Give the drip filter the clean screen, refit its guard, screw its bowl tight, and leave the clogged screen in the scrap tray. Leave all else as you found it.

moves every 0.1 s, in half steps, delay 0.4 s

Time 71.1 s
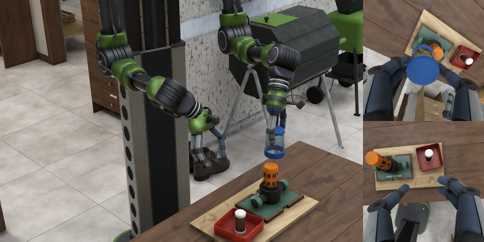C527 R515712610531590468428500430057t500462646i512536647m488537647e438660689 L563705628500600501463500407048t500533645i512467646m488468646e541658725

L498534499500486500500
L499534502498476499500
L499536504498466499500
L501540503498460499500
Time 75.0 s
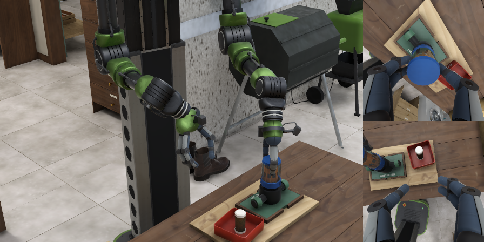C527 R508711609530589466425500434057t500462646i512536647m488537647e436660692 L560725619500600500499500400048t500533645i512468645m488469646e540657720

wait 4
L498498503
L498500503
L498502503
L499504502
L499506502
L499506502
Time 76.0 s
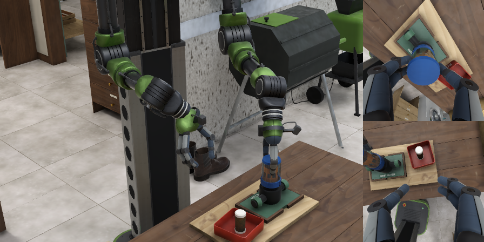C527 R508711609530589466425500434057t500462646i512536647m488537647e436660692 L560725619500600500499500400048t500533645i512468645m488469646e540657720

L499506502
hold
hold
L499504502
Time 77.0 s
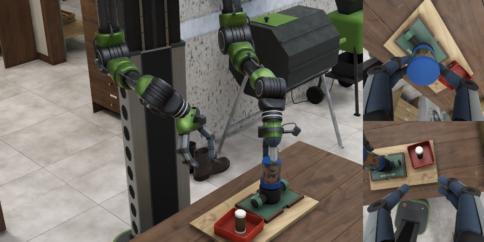C527 R508711609530589466425500434057t500462646i512536647m488537647e436660692 L560726619500600500499500400048t500533645i512468646m488469646e540657720

L499502504500614500500
L499502504500622500500
L499502504501624503500
L501502503501624503500
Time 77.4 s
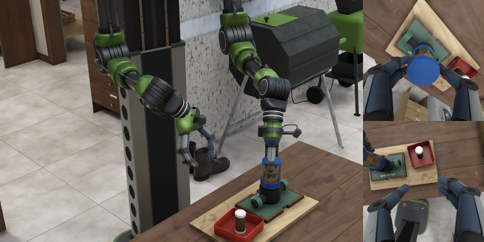C527 R508711609530589466425500434057t500462646i512536647m488537647e436660692 L560726619500600500479500402048t500533644i512468646m488469646e541657719

L501500503501624503500
L501500503502620501500
L501500503500608500500
L501500503502590501500t500474493i500521495m500521495
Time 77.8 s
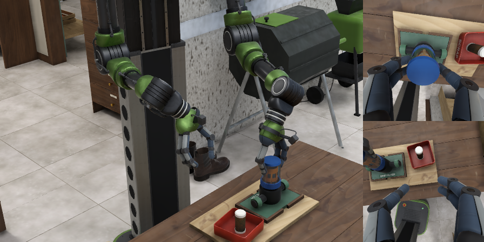C527 R507711609530589466425500434057t500462646i512536647m488537647e436660692 L560726620501600500424501435048t500533644i512468646m488469646e545654711

L501498503502562501500t500491499i500507499m500507499
Lt500501500i500499500m500499500
L501500503500514500500t500502500i500498500m500498500
Lt500502500i500497500m500497500
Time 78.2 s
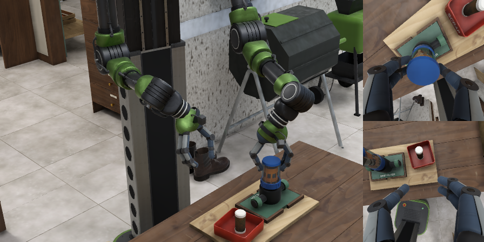C527 R507711609530589466425500434057t500462646i512536647m488537647e436660692 L560726620500600500400500497048t500533644i512468646m488469646e550648699

Lt500503500i500496500m500496500
Lt500507500i500493500m500492500
hold
Lm500495500
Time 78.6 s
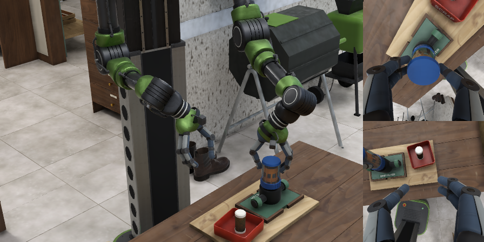C527 R508711609530589466425500434057t500462646i512536647m488537647e436660692 L561726620500600500403500523053t500536645i512466646m488467646e551645694

Lt500501500
L499498502499484497500i500499501
L497498501498454492500
L496498502500422486500
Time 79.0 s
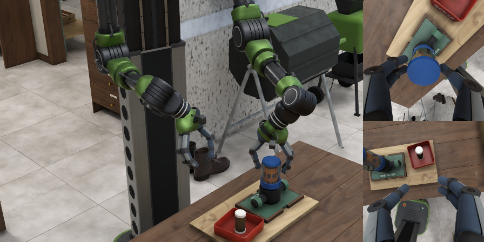C527 R508711609530589466425500434057t500462646i512536647m488537647e436660692 L561726620500600500403500524065t500542645i512460646m488461646e551645694

L496498499501400481500
L496498499504388481500
L497498498505382482500
L498496496509378484500
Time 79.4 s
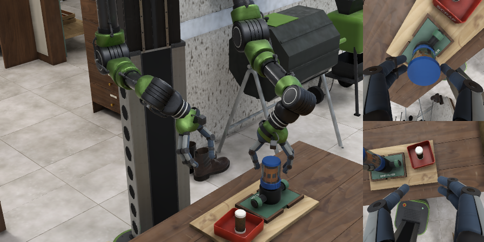C527 R508711609530589466425500434057t500462646i512536647m488537647e436660692 L561726620501600500401501516068t500543645i512458647m488459646e550646696

L498498496509378487500
L498498496510378490500
L499498497510380492500
L502498497508392496500
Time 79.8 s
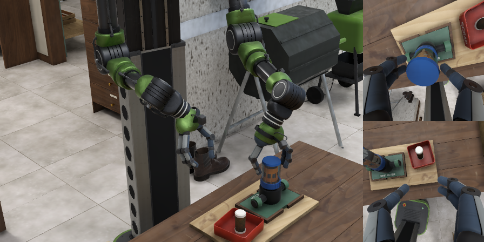C527 R508711609530589466425500434057t500462646i512536647m488537647e436660692 L561726619511599506410513458068t500543645i512458647m488459646e546652705

L501498498505416496500
L500498500503444499500t500491501i500508500m500508501
L499498502501468498500t500488501i500512500m500512501
Lt500488500i500512500m500512500
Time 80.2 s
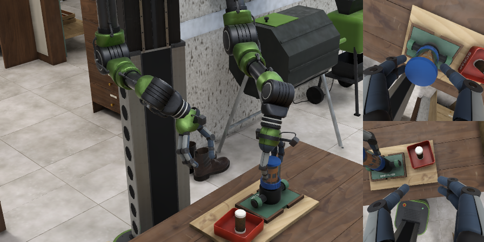C527 R508711609530589466425500434057t500462646i512536647m488537647e436660692 L561726619508598520459522412068t500543645i512458647m488459646e543653706

Lt500499500i500500499m500501500
Lt500488497i500508498m500510498
Lt500475492i500519495m500520495
Lt500466487i500526493m500528492
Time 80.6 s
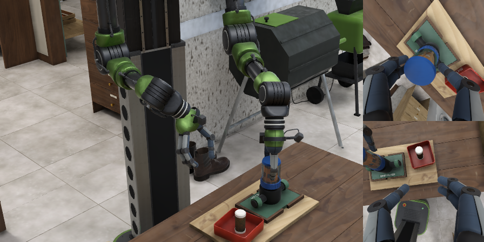C527 R508711609530589466425500434057t500462646i512536647m488537647e436660692 L561726619501597524496524403055t500536646i512464647m488464647e543652705

Lt500468488
L499496502500504500500t500467487i500528492m500530491
L496496502500526500500
L496496502500552500500
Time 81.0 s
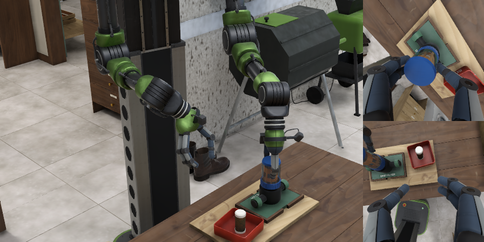C527 R508711609530589466425500434057t500462646i512536647m488537647e436660692 L561726619500597524498524403050t500533645i512466646m488465647e542652706

L493498503502588501500
L492498504502616501500
L491498506502636501500
L492498509499642502500
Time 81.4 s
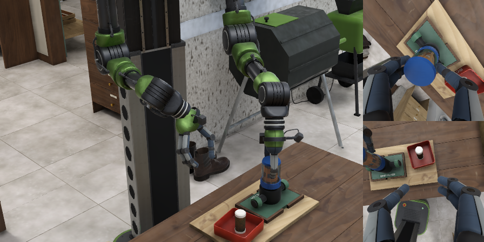C527 R508711609530589466425500434057t500462646i512536647m488537647e436660692 L561726619502597524492524403049t500532644i512467646m488465647e542652706

L493498510499646502500
L495498511501646503500
L497498512502646501500
L498498513502644501500
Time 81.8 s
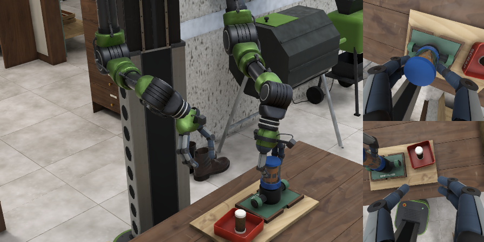C527 R508712609530589466425500434057t500462646i512536647m488537647e436660692 L560726619517597519436525428049t500532644i512467646m488465647e543652705

L501498513502644501500
L501498513503644499500
L504498512501646498500
L506498512501646498500
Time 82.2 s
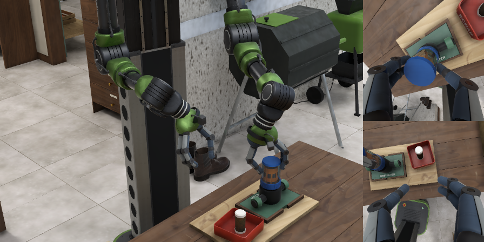C527 R507711609530589466425500434057t500462646i512536647m488537647e436660692 L560726619524597500403524498049t500532644i512467646m488466647e544651703

L508498510500644500500
L509498508501644498500
L510498507501644498500
L511498505501644498500
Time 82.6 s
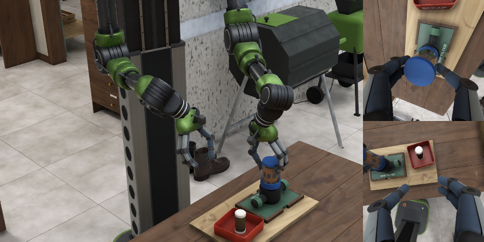C527 R507711609530589466425500434057t500462646i512536647m488537647e436660692 L560726620517597482433525570049t500532644i512467646m488465647e544650701

L511498502501644498500
L512498501500646500500
L510498500498646499500
L509498497498646499500
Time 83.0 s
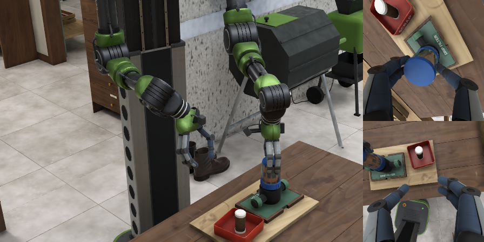C527 R507711609530589466425500434057t500462646i512536647m488537647e436660692 L560726620498597476505524597049t500532644i512467646m488465647e543650700

L508498496498646499500
L506498495498646499500
L505498493497646501500
L502498494497644501500
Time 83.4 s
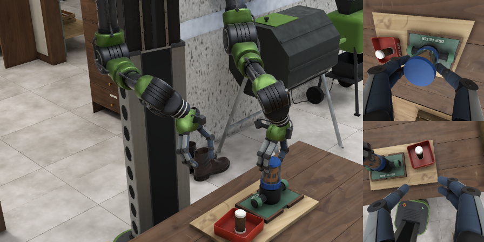C527 R507711609530589466425500434057t500462646i512536647m488537647e436660692 L561726620480597485574525562049t500532644i512466646m488465647e543650701

L500500493497644501500
L497500493497642501500
L496498495497628501500
L498498496496606502500t500475492i500521495m500523494
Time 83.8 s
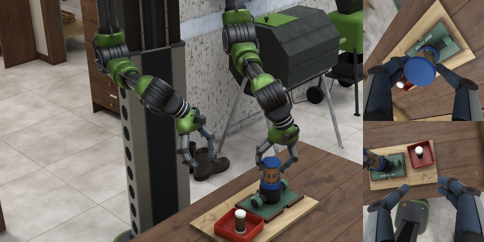C527 R507711609530589466425500434057t500462646i512536647m488537647e436660692 L561727620475597505596525487049t500532644i512466646m488465647e542651703

L498498499496570502500t500491498i500507499m500508499
L498498499498538503500t500501500i500499500m500499500
L500500500499516502500t500502500i500498500m500498500
Lt500503500i500497500m500497500
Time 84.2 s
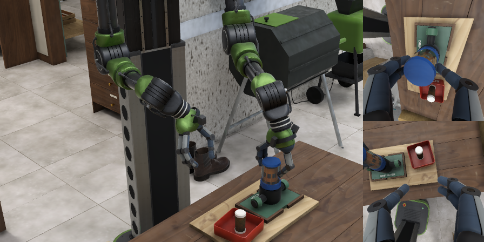C527 R508711609530589466425500434057t500462646i512536647m488537647e436660692 L561727619486597520560525424049t500532644i512467646m488465647e542652704

Lt500504500i500497500m500497500
L499498502t500508501i500494500m500494500
Li500495500m500495500
Li500497500m500498500
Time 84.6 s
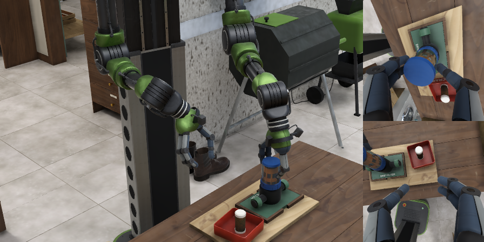C527 R507711609530589466425500434057t500462646i512536647m488537647e436660692 L561727619490597523540524412055t500535644i512464647m488462647e542652705

L498498503500480500500
L499498504500446500500
L501500506500408500500
L504500505500380500500
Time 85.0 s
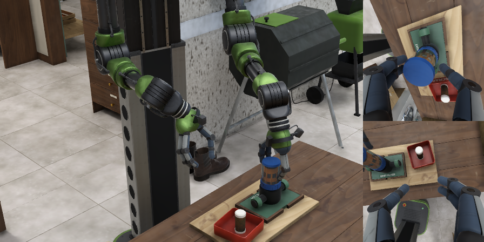C527 R508711609530589466425500434057t500462646i512536647m488537647e436660692 L562727619490597522540524411067t500542645i512459647m488457647e542652705

L505498506500364500500
L504498505499358497500
L503498507499356497500
L500498507499356497500
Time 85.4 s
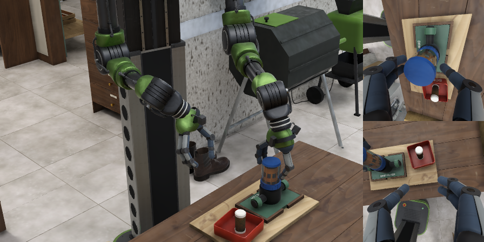C527 R508711609530589466425500434057t500462646i512536647m488537647e436660692 L561727619483597518566525429068t500543645i512458647m488457647e542652705

L500498507501354498500
L498498506501354498500
L498498506501356498500
L495498507501356498500
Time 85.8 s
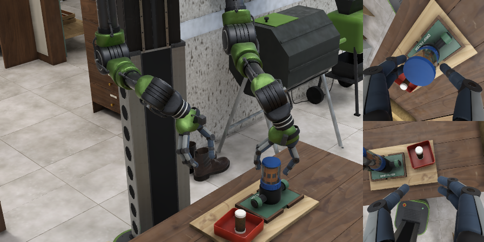C527 R508711609530589466425500434057t500462646i512536647m488537647e436660692 L562727620475597501597525497068t500543645i512458647m488457647e542651703

L495496507500356500500
L494498505500356500500
L495498504502356501500
L493498503502356501500
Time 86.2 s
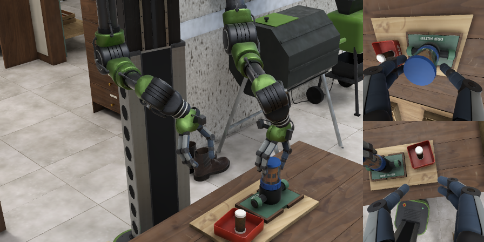C527 R508711609530589466425500434057t500462646i512536647m488537647e436660692 L561727620483597483568524570068t500543645i512458647m488457647e542650701

L496498502502356501500
L494498501502354501500
L496498499500354500500
L496498499500354500500
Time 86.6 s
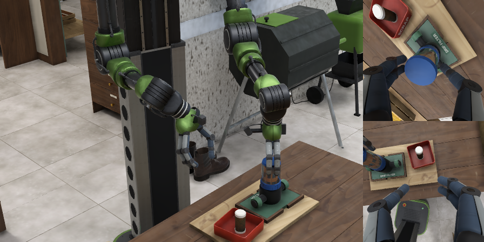C527 R508711609530589466425500434057t500462646i512536647m488537647e436660692 L561727620501597475495525597068t500543645i512458647m488457647e543650700

L496500499500356500500
L497500501502356501500
L498498499499356502500
L499498497499354502500
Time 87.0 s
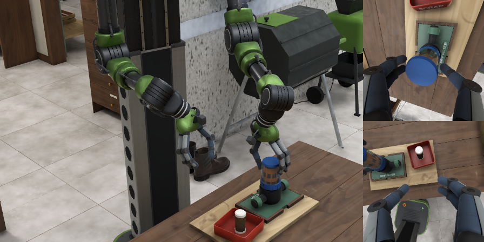C527 R508711609530589466425500434057t500462646i512536647m488537647e436660692 L560726620519597484426525562068t500543645i512458647m488457647e544650700

L499498497500354500500
L501498498500356500500
L502498497500356500500
L504498498498356499500
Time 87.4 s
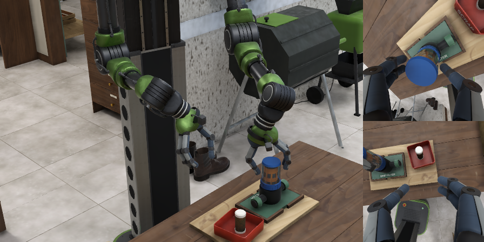C527 R508711609530589466425500434057t500462646i512536647m488537647e436660692 L560727619525597503404525488068t500543645i512458647m488457647e544651702

L501498498497372501500
L501498498497398501500
L500498500498432499500t500492500i500508500m500508500
L501498503498462499500t500488500i500512500m500512500
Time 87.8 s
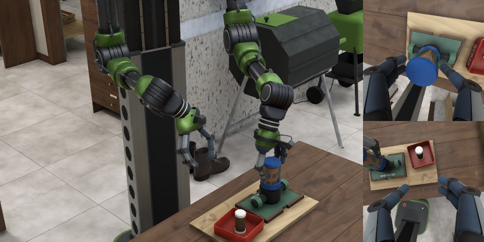C527 R508711609530589466425500434057t500462646i512536647m488537647e436660692 L561727619514597521444525421068t500543645i512458647m488457647e543652704

Lt500488500i500512500m500512500
Lt500496500i500503500m500504500
Lt500488497i500508498m500509498
L499500502t500475492i500518496m500519495
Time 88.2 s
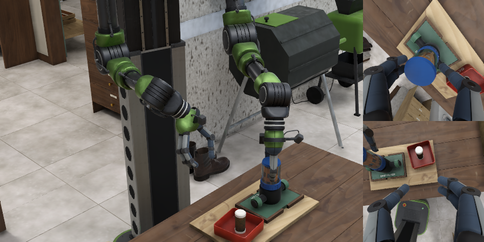C527 R508711609530589466425500434057t500462646i512536647m488537647e436660692 L561726619501597525494525403060t500539645i512462647m488461647e543652705

Lt500466486i500525492m500527492
Li500525493
L498498503500504500500t500466487i500528492m500529491
L498498503500524500500
L496498502500548500500
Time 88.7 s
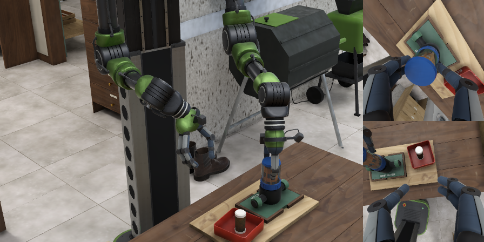C527 R508711609530589466425500434057t500462646i512536647m488537647e436660692 L561726619500597524498524403051t500534645i512467646m488465647e542653706

L493498503502582501500
L492498504502610501500
L491498506500626500500
L491498506500634500500
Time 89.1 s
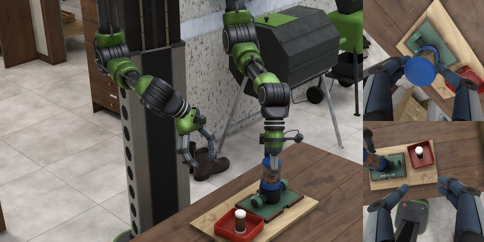C527 R508711609530589466425500434057t500462646i512536647m488537647e436660692 L561727619502597524492524403049t500532644i512467646m488466647e542653706

L492498509500636500500
L492498509502636501500
L493498510502636501500
L495498511502636501500
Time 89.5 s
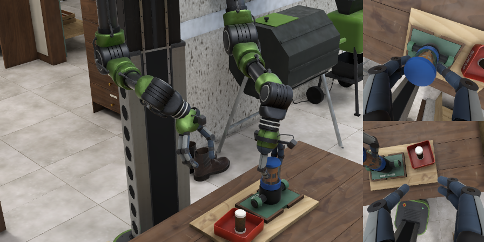C527 R508712609530589466425500434057t500462646i512536647m488537647e436660692 L560727619516597519439525424049t500532644i512467646m488466647e543652705

L496498512502636501500
L498498511502636501500
L499498512502634501500
L502498511502634501500
